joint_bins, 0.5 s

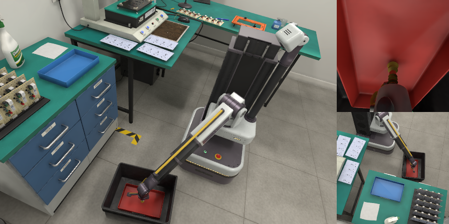R joints 32 59 149 155 0 -59 -156, 620 -351 14, 0 0 -100, -82 -57 0, 40. Torso joints 115. Camera 1114 -178 1453, -69 -15 -71, -34 93 13

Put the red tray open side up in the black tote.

128 149 109 109 128 111 128 255 128
